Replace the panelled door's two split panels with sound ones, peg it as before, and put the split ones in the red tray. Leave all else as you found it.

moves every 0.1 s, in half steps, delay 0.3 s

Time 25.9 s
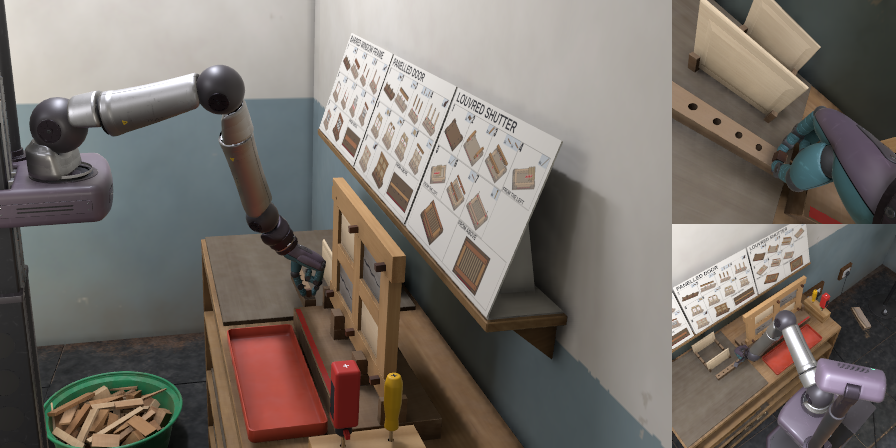C521 R487706691500600500597500523004t515534624i516561626m507545563r490542556l478542551e442574648

Ri499504500m500499507r500499506l500498504
Rm499500506r500500504l500500505
Rm499501506r500500503l501500505
Rm500500502r500500502l501499504
R499486498i500499500m500500502r500500502l501499503
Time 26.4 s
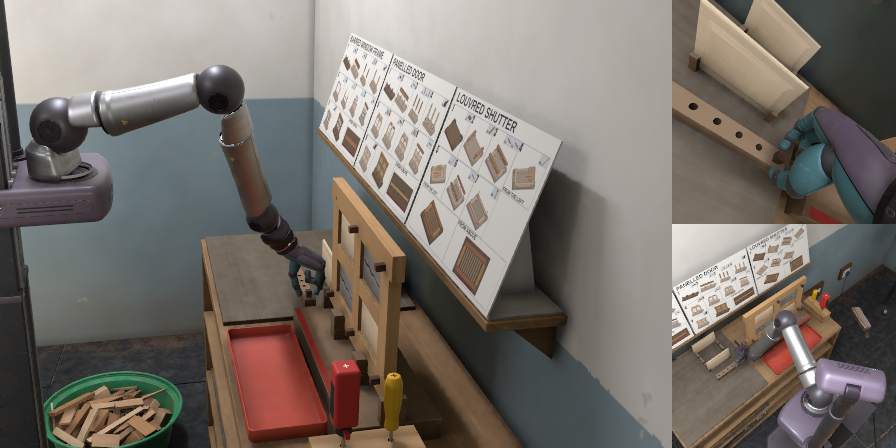C521 R487706691500600500597500523015t515526624i515568625m507543569r490540561l478540555e442574648

R497468500m500500502r500500502
R494442492502500493500r500500502
R489418481504500480500m500501502r500500502e479450444
R483402465507500468500e472454408
R481396450510500460500
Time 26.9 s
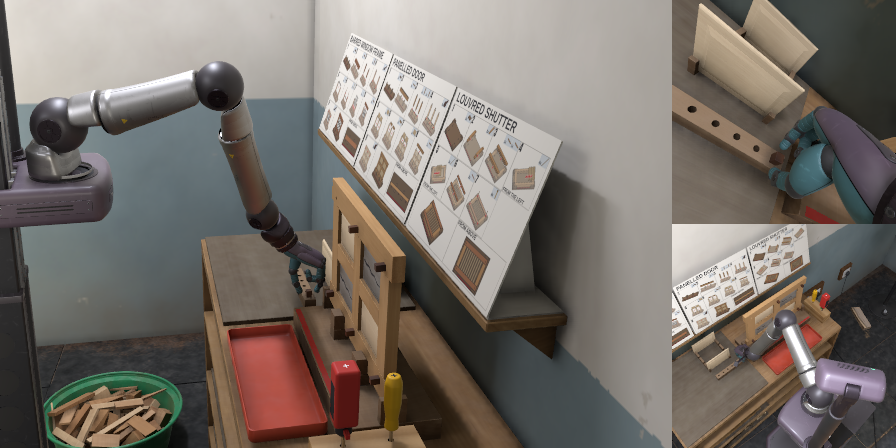C521 R487701691501600500597499523015t515525624i515568625m506543573r490540565l479539560e440571648

R481402437511500454500
R484410422511500454500
R486418412512500453500
R487424404512500453500
R488428400511500451500
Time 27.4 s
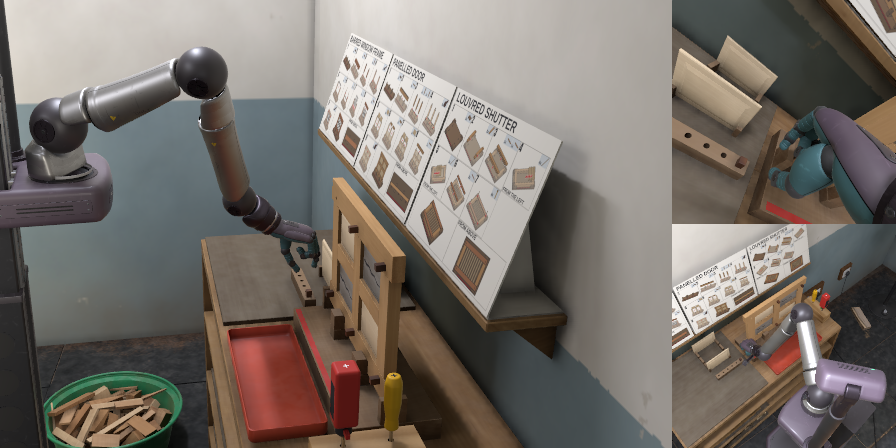C521 R485681680528596506593472522015t515525624i515568625m506544574r490540566l479539560e434563627

R490430398511500451500e446512396
R493434399511500451500e444516403
R495436399511500451500e444520409
R502440401511500451500
R507442403511500451500
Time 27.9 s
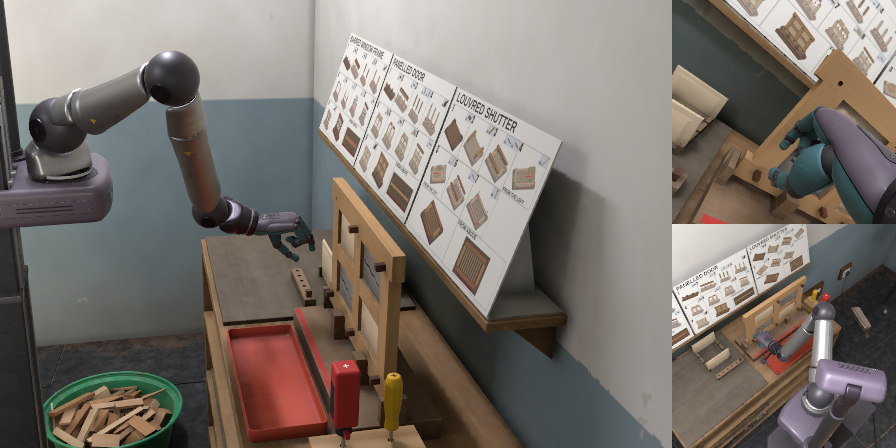C521 R484666660558581512579441518015t515525624i515568625m506544574r490540566l479539560e423563606

R512448403512500453500
R516450405512498453500
R519452405511498454500
R522452408510500453500
R524454411511500451500e473550460
